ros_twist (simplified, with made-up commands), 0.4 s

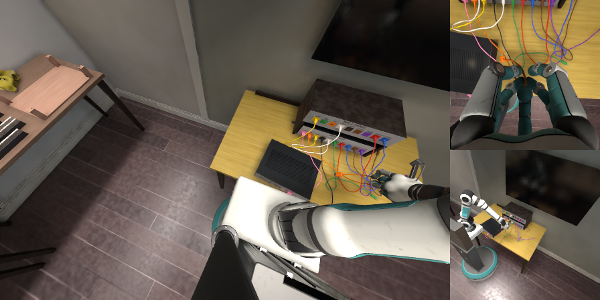R 363 -329 1012, 44 3 -90, -69 -63 -36, 16, tips 0 -22 147, 21 -7 147, 5 4 141, 12 -17 93, -4 -3 141. Base. Camera -3 208 1637, 39 16 -91, 37 -93 0

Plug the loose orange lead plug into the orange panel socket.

twist: {linear: {x: 0.015, y: -0.111, z: -0.071}, angular: {x: 0.01, y: -0.01, z: -0.11}}
gripper: {position: 0.015}
thumb: {thumb_x: 0.000, thumb_y: 0.000, thumb_z: 0.000}
index: {index_x: 0.000, index_y: 0.000, index_z: 0.000}
middle: {middle_x: 0.000, middle_y: 0.000, middle_z: 0.000}
ring: {ring_x: 0.000, ring_y: 0.000, ring_z: 0.000}
little: {little_x: 0.000, little_y: 0.000, little_z: 0.000}
cmd_vel: {linear: {x: 0.000, y: 0.000}, angular: {z: 0.000}}
